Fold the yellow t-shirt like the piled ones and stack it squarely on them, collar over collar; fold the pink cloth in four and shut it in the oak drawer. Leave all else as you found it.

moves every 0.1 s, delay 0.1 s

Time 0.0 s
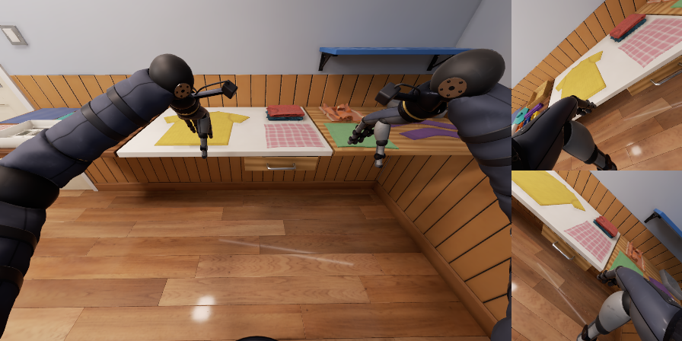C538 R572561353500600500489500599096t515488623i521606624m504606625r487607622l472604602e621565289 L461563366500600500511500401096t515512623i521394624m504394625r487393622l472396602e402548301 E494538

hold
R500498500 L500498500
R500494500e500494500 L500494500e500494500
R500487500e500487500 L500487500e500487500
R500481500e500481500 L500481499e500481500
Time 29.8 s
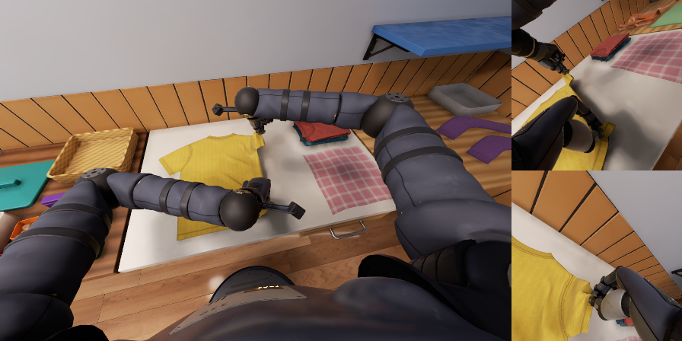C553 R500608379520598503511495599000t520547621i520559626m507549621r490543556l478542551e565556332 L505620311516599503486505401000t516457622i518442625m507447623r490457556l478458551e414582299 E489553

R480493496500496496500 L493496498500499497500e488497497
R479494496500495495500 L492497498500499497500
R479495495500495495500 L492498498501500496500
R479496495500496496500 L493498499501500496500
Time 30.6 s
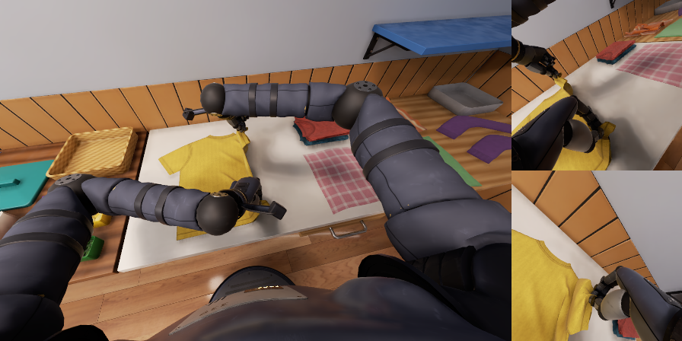C553 R483603375531595506497495600000t520547621i520560626m507549621r490543556l478542551e547552333 L499616310525597505488508401000t516457622i518442625m507447623r490457556l478458551e403582294 E489553

R488502497500497498500 L495501499500500498500
R496501499
hold
hold
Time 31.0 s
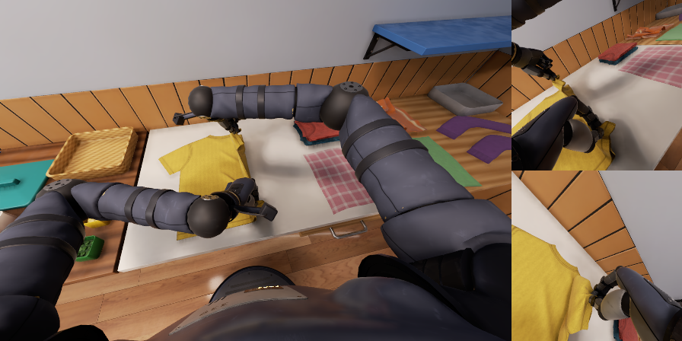C553 R479604374534594507494495600000t520547621i520560626m507549621r490543556l478542551e544553333 L498617309528596505489509401000t516457622i518442625m507447623r490457556l478458551e401582292 E489553

hold
hold
hold
hold
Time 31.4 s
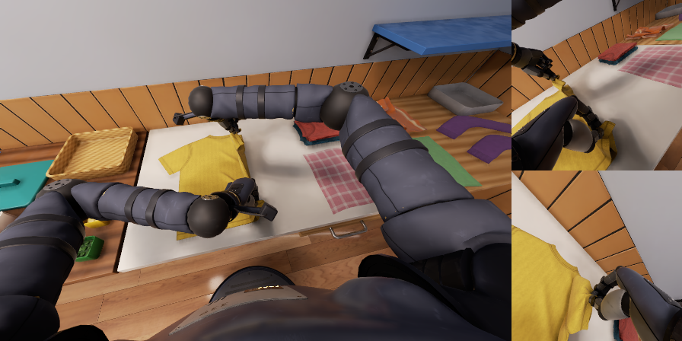C553 R479604374534594507494495600000t520547621i520560626m507549621r490543556l478542551e544553333 L498617309528596505489509401000t516457622i518442625m507447623r490457556l478458551e401582292 E489553

hold
hold
hold
hold
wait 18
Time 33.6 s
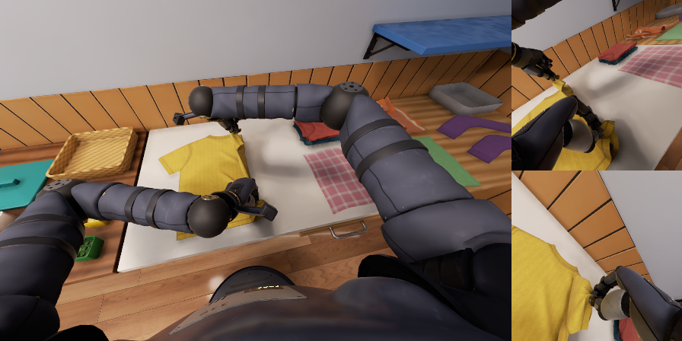C553 R479604374534594507494495600000t520547621i520560626m507549621r490543556l478542551e544553333 L498617309528596505489509401000t517457622i518442625m507447623r490457556l478458551e401582292 E489553

hold
hold
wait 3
R496501499500499498500 L499501499501500497500
R493502498499497496500 L497502499502501494500
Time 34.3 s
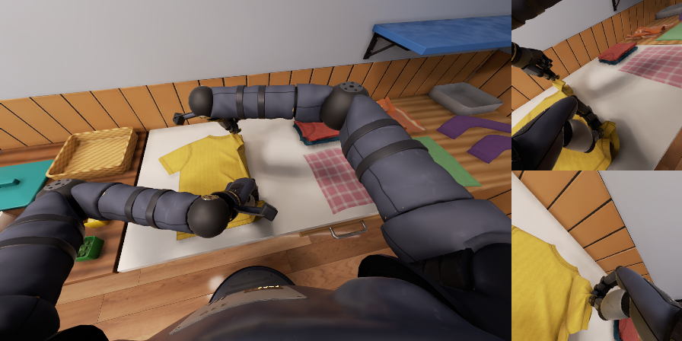C553 R478604374534594507493495600000t520547621i520560626m507549621r490543556l478542551e543553333 L498617309528596505489509401000t517457622i518442625m507447623r490457556l478458551e400583291 E489553

R489504497499495494500 L495503498503501491500e480504482
R488505497499495493500 L494503498504501490500
R487507497499494493500 L494504498504502488500
R488510497499493492500 L494505499504502487500
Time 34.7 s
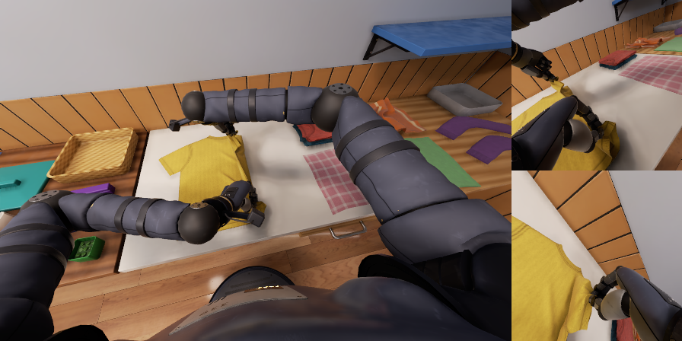C553 R474607373542591508487498599000t520547621i520560626m506548621r490543556l478542551e536554332 L496619309540591509489515402000t517456622i518442625m507447623r490457556l478458551e392586283 E489553

R487511497499493491500 L494505499504502487500m498515491
R486512496499493491500 L494506498504501486500i502521491
R487514496498493491500e480510494 L494506499504501485500
R488515496498493491500e483517493 L495507499504500485500t504467480
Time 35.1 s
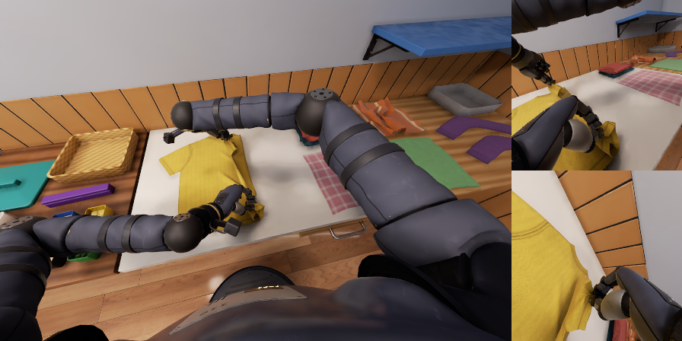C553 R469611372552584511476502597000t520547621i520560626m506548621r490543556l478542551e528556329 L494621308558580513490523403000t517456622i519442625m507447623r490457556l478458551e382591268 E489553

R490516497498494491500e483521492 L495508499503500486500m498514492
R491517498498495491500e481519491 L496508499503500487500t503467480
R492519498498495491500e483520490 L496508499503500488500i499522490
R492518498499495492500e484518490 L497507499503500488500m498514492
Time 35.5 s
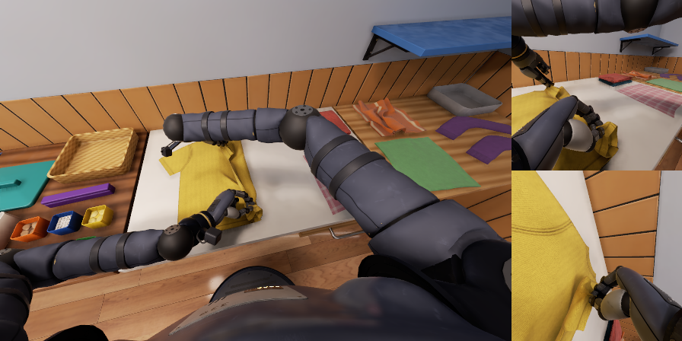C553 R465618371563577513469509595000t520547621i520560626m506548621r490543556l478542551e520564325 L493623308573567517495529405000t519456622i521442625m507448623r490457556l478458551e379596255 E489553

R494515498499496494500e488516491 L498506499502500490500t502467480
R496512498499497495500e491514492 L499506499502500492500t501466480
R499507499e495507496 L499504500
hold
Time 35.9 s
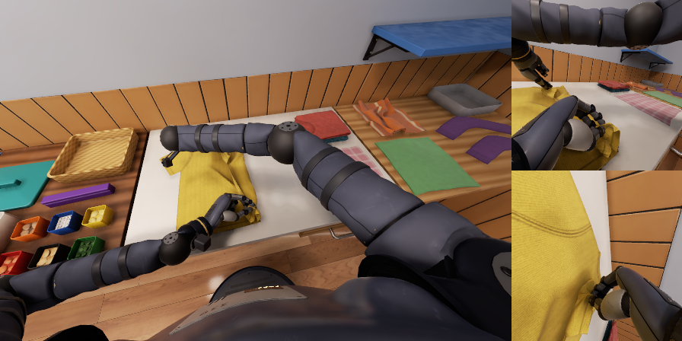C553 R463624370569571515465514593000t520547621i520560626m506548621r490543556l478542551e516570322 L492626308581556518499533406000t521454622i526441626m505455619r490457556l478458551e379601247 E489553

R500500501 Li493523490m500506497
hold
Li493524490m500506497
hold
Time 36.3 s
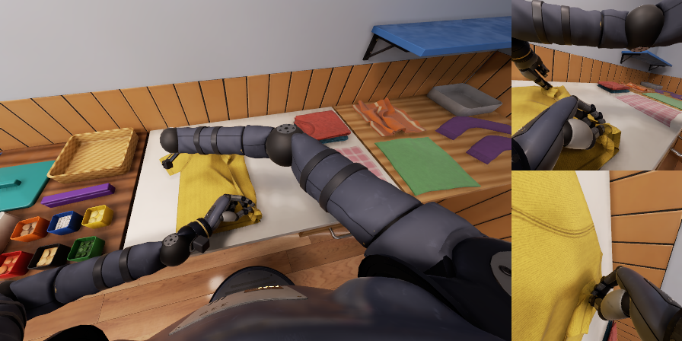C553 R463625370568571515465514593000t520547621i520560626m506548621r490543556l478542551e515570322 L492626308581556519499533406000t520452621i526440626m505459618r490457556l478458551e379601247 E489553

Li493525489
Lt502469480
hold
hold
hold
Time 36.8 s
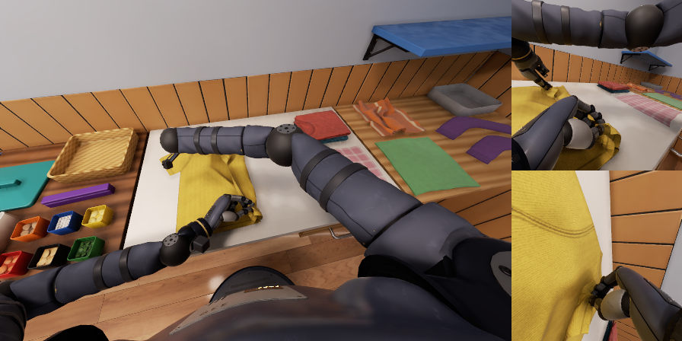C553 R463624370568571515465514593000t520547621i520560626m506548621r490543556l478542551e516570322 L492626308581556519499533406000t520452621i526440626m505459617r490457556l478458551e379601247 E489553

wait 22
R499500499499499499500 L498500499500500499500
R498501499 L496500498500500498500
R496501499499499499500 L493501497500500498500
R496501499499498499500 L492501497500500497500
R495500499499498499500 L492501497500500497500
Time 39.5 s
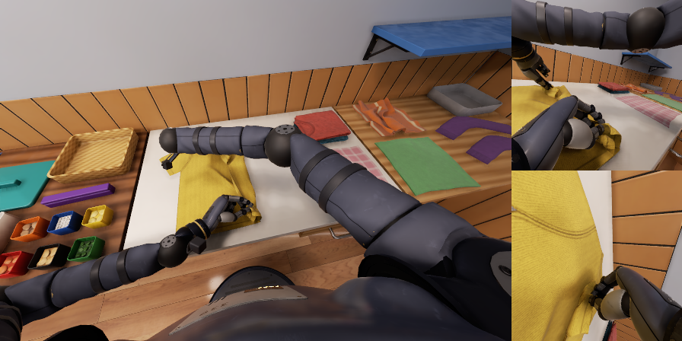C553 R462625370569571515464515592000t520547621i520560626m506548621r490543556l478542551e514570321 L490626307582554519500533406000t520452621i526440626m505460617r490457556l478458551e378601242 E489553

R496500499499498499500 L493502496500500497500
R496501498499499499500 L494501497
R498501499499499499500 L495501497501500498500
L497501498
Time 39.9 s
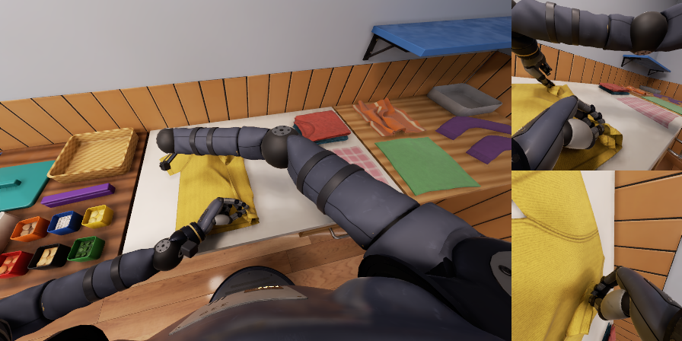C553 R460625369570570516462517591000t520547621i520560626m506548621r490543556l478542551e512570320 L487626306584551519501533406000t520452621i526440626m505460617r490457556l478458551e377601237 E489553

R500500500 L499501499
hold
hold
hold
hold
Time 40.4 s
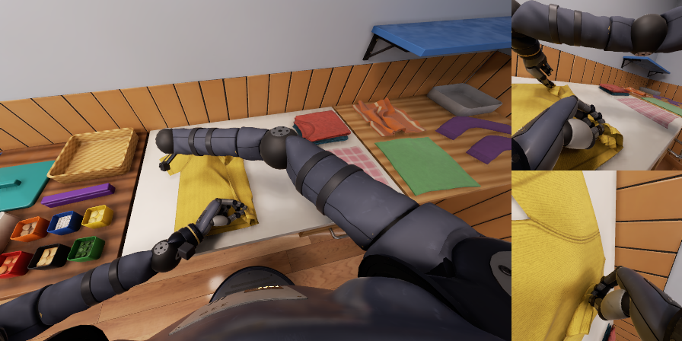C553 R460625370570570516462518591000t520547621i520560626m506548621r490543556l478542551e512570320 L487627306585550519502534406000t520452621i526440626m505460617r490457556l478458551e377601236 E489553

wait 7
Rt501531480m498490494 Li493526489
Rt500526485i500478491m499492496r500499501l501499501 Lt500474485i494523491m500501500r500500501
Rt497510495i501486495m499500500r500500503l500499501 Lt498491495i496514495m501493504r500502504l500500503
Rt494493502i501495499m500507504r500498508l501497505 Lt495508502i497505498m501485507r500502508l501502506e498497505
Rt493489503i500498499m500511505r500499505l501498506 Lt495512503i496502499m501484507r500501504l500502504
Rt492488503i501497499m500512505 Lt494514503i497503498m501482507r500500502l500501502
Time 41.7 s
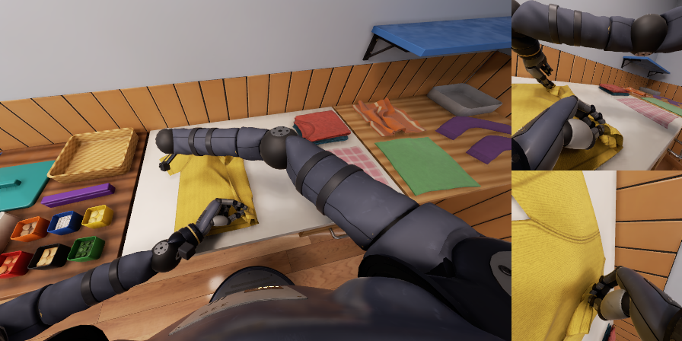C553 R460625370570570516462518591000t520544622i523559626m506550622r490541561l479540555e512570320 L487626306585550519502534406000t520453622i525440626m505455620r490459562l479460556e377600237 E489553

R500499500t494491502m499509503r500500502l500500503 Lt493513503i498503499m501484506r500500502l500500502
Rt498494500i501503500m499507501 Lt497508501i500498500m501492502
R499500500t501499500i500502500m500501500r500500502l500500502 Lt500502500m500499500
R499500500t502497499i500506500m501503499 L499500500t501503500i501495500m500499499r500500502l500500501
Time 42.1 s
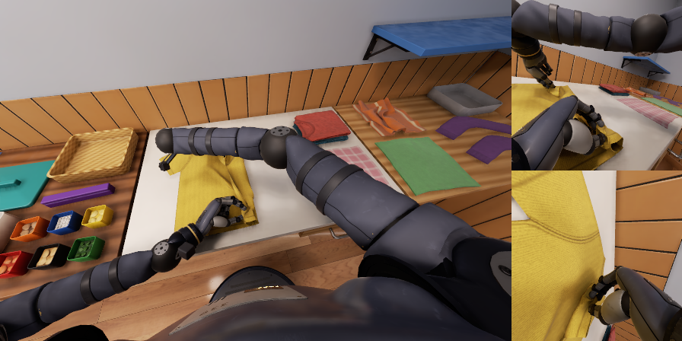C553 R460625370570570516462518591012t513533625i524558625m506562626r490541564l479539559e512570320 L487626306585550519502534406014t513468625i523441625m507437627r490459564l479460558e377600237 E489553

R499500500500500501500t501500500i500502500m501499499r500499501 L499500500500500501500t501499500i500498500m500502499l500500501
R498499499499500502500t501494500i500507500m500505499r500499501 L498499500t501505500i500494500m500496499r500501501
R497498499498499503500t500498500i500502500m500501500 L496498499499500501500t501501500i500499500m500499500
R494497499498499504500t500493500i500507500m500507500 L494498498499500501500t500507500i500493500m500493500l501501501
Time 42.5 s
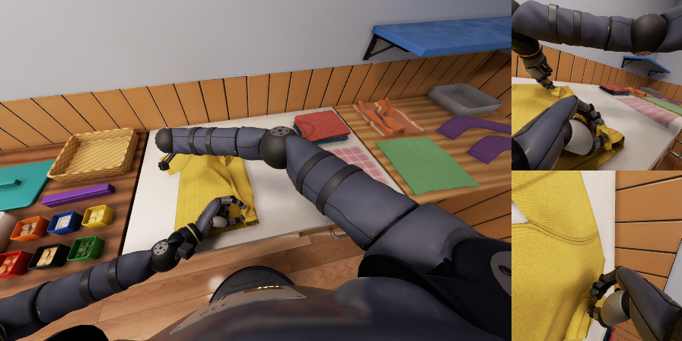C553 R459625369569571515461518590019t515530624i524564625m506564625r490540566l479539560e512570320 L486626306584550519501534406019t515470625i524436625m507437625r490460566l478460559e376599237 E489553

R493496499498499505500t500498500i500501500m500502500 L492497498500500502500t500501500i500499500m500499500
R491495498498499504500t500493500i500507500m500507500 L491496498t500508500i500492500m500493500
R491495498498499504500t500499500i500501500m500501500 L489496498500500501500t500501500i500499500m500499500
R489496497499499504500t500493500i500507500m500506500 L489495497499500501500t500507500i500493500m500493500
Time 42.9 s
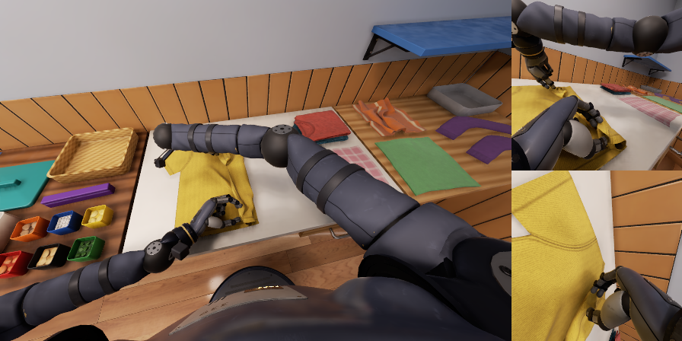C553 R455623369564576514459518589029t515525624i524569625m507569625r490540566l479539560e512569320 L482625305583552519501533406029t515475625i524431625m507431625r490460566l479461560e373595235 E489553

R490496497499499504500t500495500 L489495497499500502500
R490496498499499503500 L490496498
R492496499499499502500 L491497498
R495498499 L494498499
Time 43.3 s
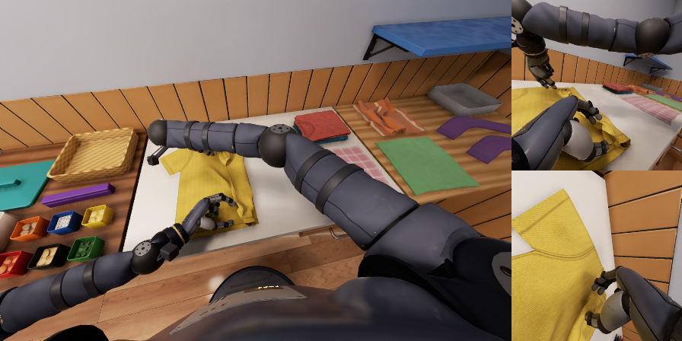C553 R451622368560579514457518588039t515520624i524574625m507574625r490540566l479539560e510568319 L478623304582554518500532405039t515480625i524426625m507426625r490460566l479461560e370591233 E489553

R498499499499500501500
L500500500
R501500500500500500500
L500499500
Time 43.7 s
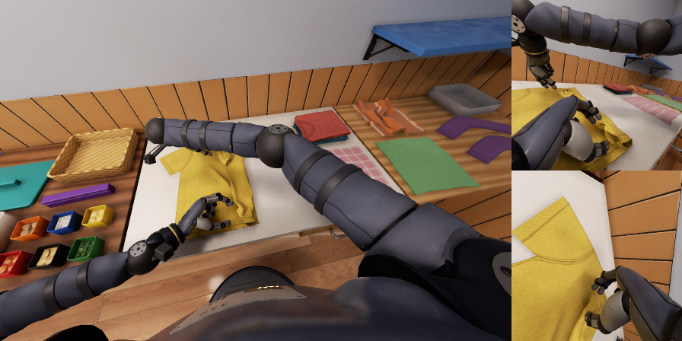C553 R450621367559580513456518588040t515519624i524574625m507574625r490540566l479539560e510568319 L477623303582554518500532405040t515480625i524426625m507426625r490460566l479461560e370590232 E489553

R501497500500501502500 L501496501500501502500
R503493501500502505500 L502493502500501506500
R506489502500503507500 L504490503500501509500
R509488503501504508500 L505489503499502511500
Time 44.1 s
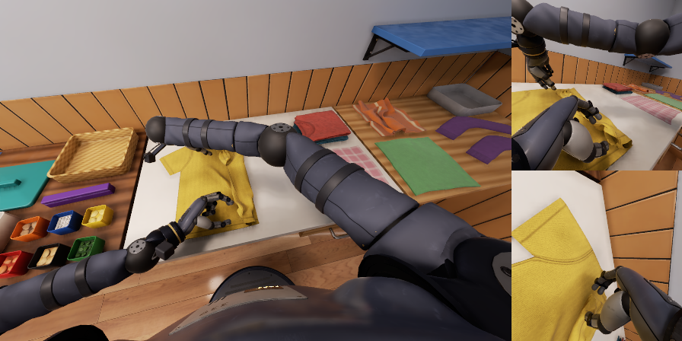C553 R451619368556582512457516589040t515519624i524574625m507574625r490540566l479539560e514568322 L477621304579558518497532405040t515480625i524426625m507426625r490460566l479461560e368586238 E489553

R511487503501504509500 L505488504499502513500
R512486504500504511500e526495513 L506487504499502514500
R515487504500505512500e530494513 L507487504499503515500
R517489505500505512500e531495512 L507488506499503515500
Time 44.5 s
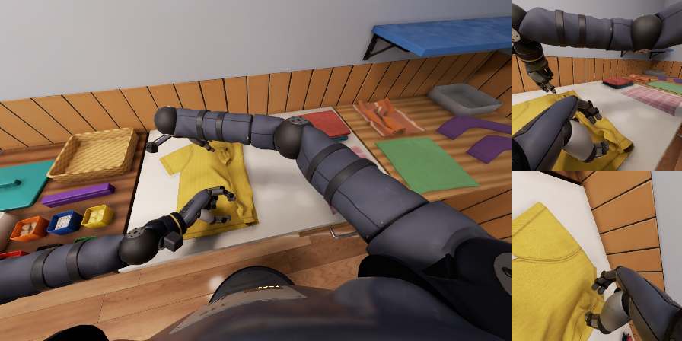C553 R455614369544589510461509591040t515519624i524574625m507574625r490540566l479539560e525566327 L479616306567572515489530405040t515480625i524426625m507426625r490460566l479461560e368578252 E489553

R519493505499505512500e532500510 L508491507499503516500e510481540
R521496506499506512500 L508493507499503516500e514479542
R524497506498506512500 L508494506499503516500
R527498506498505512500 L508495505498504516500
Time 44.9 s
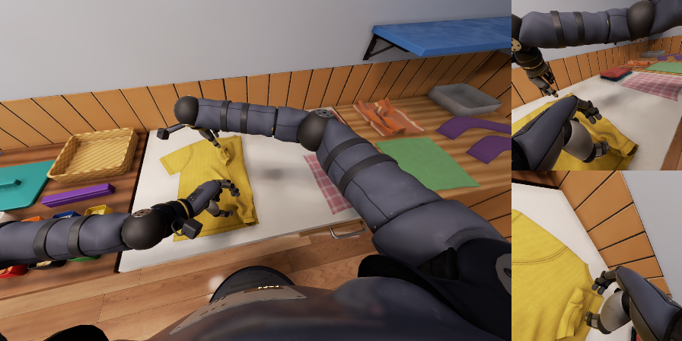C553 R463612371527596506467503594040t515519624i524574625m507574625r490540566l479539560e540567331 L481613308550586511478524406040t515480625i524426625m507426625r490460566l479461560e373570268 E489553

R528498507498505511500 L508496505498504516500
R529499507498504510500 L507497506498503515500
R528498506499504510500 L507497506498503514500
R527499506499504509500 L506498505499503513500
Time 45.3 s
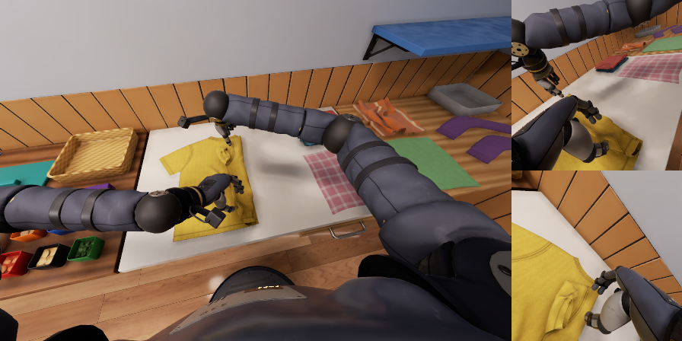C553 R474611374512599502473501596040t515519624i524574625m507574625r490540566l479539560e556571331 L483612310529595506469515406040t515480625i524426625m507426625r490460566l479461560e382562282 E489553

R524500505499503508500e530504496 L506499505499502511500
R521500504499503507500e526501496 L505499504499502508500
R514499503499502504500e516501497 L503499503499502505500
hold
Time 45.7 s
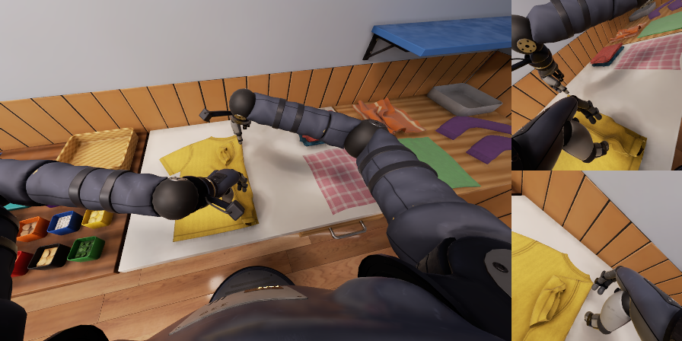C553 R483611376500600501478499598040t515519624i524574625m507574625r490540566l479539560e567573329 L485612312515599503463509407040t515480625i524426625m507426625r490460566l479461560e388557289 E489553

hold
hold
R498504499500499500500t500503500i500499500m500499500 L505502499500499500500t500496500i500502500m500502500
R497508498500497500500t500506500i500496500m500495500 L510505498500498500500t500493500i500505500m500505500
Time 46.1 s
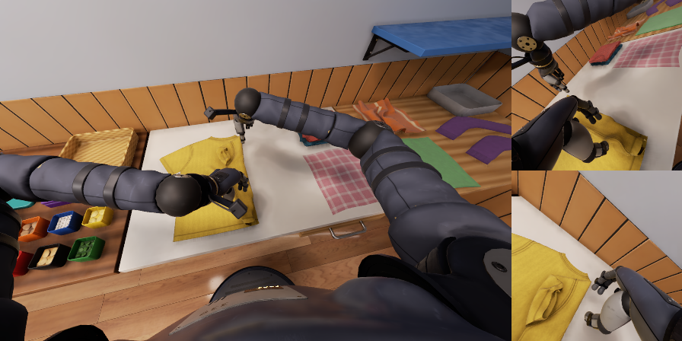C553 R484611376500600500478500598040t515519624i524574625m507574625r490540566l479539560e567573329 L485612312514599503463508407040t515480625i524426625m507426625r490460566l479461560e389557290 E489553

R495511497500496500500 L512508498500497500500i500505500m500505500e515507511
R493512497500495500500t500505500i500496500m500495500 L512510497500496500500i500505500m500505500e517508512
R493514496500495500500i500496500m500497500 L512512496500496500500t501495499i500502500m500502500
R493515497500494500500t500504499i499499500 L511513496500496500500t501488497i499505499m500505498r500499498l500500498
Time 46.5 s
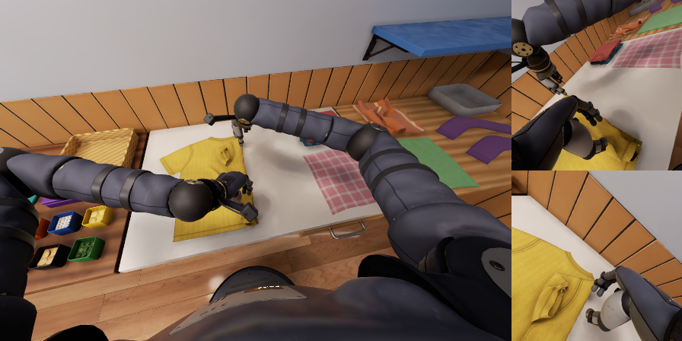C553 R481616375500600500472500596028t515526624i524570625m507568625r490540566l479539560e566576328 L490616311514599503468508406027t515474625i524432625m507432625r490460566l479461560e396561295 E489553

R494516498500494500500t501513497i499494499m500494498r500500498l500500498 L509514497500496500500t500501500i500501500m500501500r500499500l500499500
R495517498500495500500t500502500i500499500m500499500r500500501l501500500 L506515496500496499500t500504500r500500501
R496516498500497500500t501507498i500495499m500496499r500500499l500500498 L503515496t499506501l500500501
R497514498t500493502i500501501m500503501r500500501l500500501 L502514497
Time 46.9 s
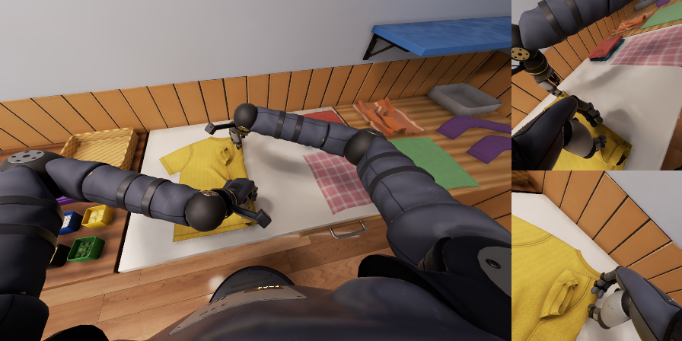C553 R479623374500600500464500593017t515533623i523566625m507565624r490540565l479539559e565579327 L494622310515599504473508404024t515472624i524433625m507433625r490460566l479460560e400568296 E489553

R498512499t500494501m500502501 L501513498
R498510499r500500501 L500510498e501505499
R496506498500499500500 L498506498e498501499
R493502497 L497502498500500499500
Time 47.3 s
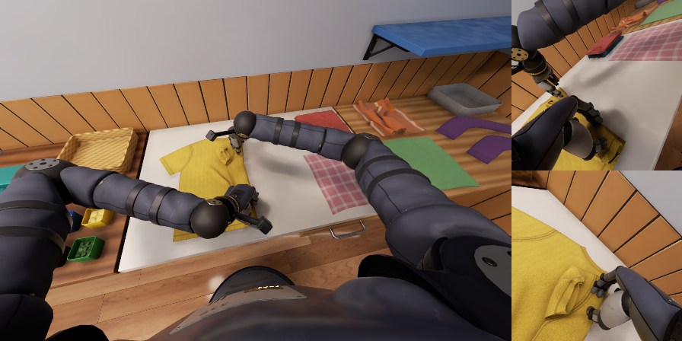C553 R478627373500600500464500593024t515527624i523567626m507567625r490540566l478539560e564581327 L494627309515599504473508404025t515473624i524433625m507433625r490460566l479461560e400570296 E489553

R490500496500499500500 L495500498500500497500
R488500495500498500500e492497502 L494499498501501497500
R487500494500497500500 L494500498501501497500
R486500494 L494500498501501497500
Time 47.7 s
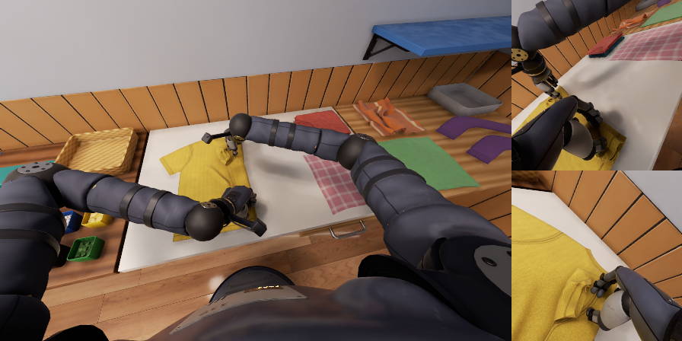C553 R473628372501600500461500592024t515527624i523567626m507567625r490540566l478539560e561580327 L492627308518598505473510404025t515473624i524433625m507433625r490460566l479461560e396571293 E489553

R485500494500498500500 L493500497501501496500
R484500493500497500500 L493500497501501496500
R483499493500497500500 L492501497501500496500
R483500493500497500500 L492500497501500496500
